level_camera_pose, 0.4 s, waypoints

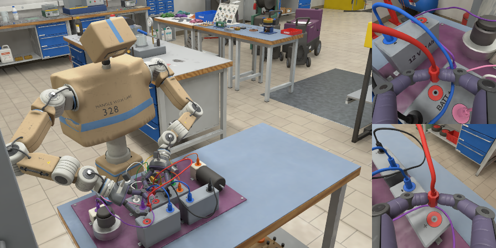R -151 754 901, 86 50 -7, -8 0 -100, 9, tips 0 -14 130, 0 11 130. L -161 808 1058, -22 50 -84, -97 0 25, 9, tips 0 13 130, 0 -12 131. Base. Camera 906, -2 44 90, 100 4 0
R462688475586550493492500400009t500500500i500500500 L460702515478550416403500525009t500500500i500500500 B500500500

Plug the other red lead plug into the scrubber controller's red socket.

R462689475587550493492500400000t500511494i500482488 L460702515478550416403500525000t500476480i500536466
